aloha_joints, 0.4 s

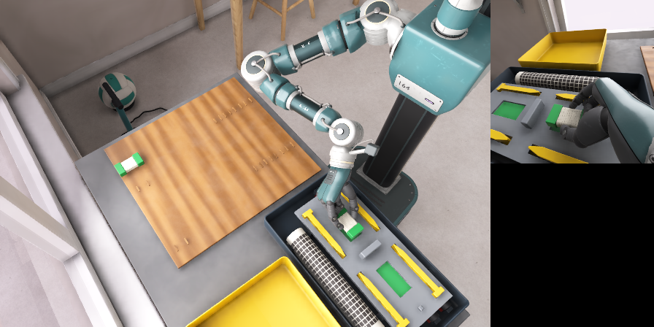R joints 59 38 -81 131 17 -66 122, 454 91 83, 11 71 -70, 99 -16 0, 18, tips 15 25 124, 15 71 126, 7 45 62, -10 43 56, -22 42 51. Torso joints 598. Base. Camera 873 179 1005, -33 -37 -87, -71 70 -3
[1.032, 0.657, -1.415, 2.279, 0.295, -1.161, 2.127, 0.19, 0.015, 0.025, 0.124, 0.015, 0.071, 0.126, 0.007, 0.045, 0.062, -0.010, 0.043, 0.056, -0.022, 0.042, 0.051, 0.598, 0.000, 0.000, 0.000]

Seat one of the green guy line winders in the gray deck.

[1.016, 0.659, -1.420, 2.274, 0.269, -1.148, 2.129, 0.03, 0.016, 0.035, 0.122, 0.016, 0.061, 0.124, 0.007, 0.045, 0.062, -0.010, 0.042, 0.056, -0.021, 0.042, 0.051, 0.598, 0.000, 0.000, 0.000]
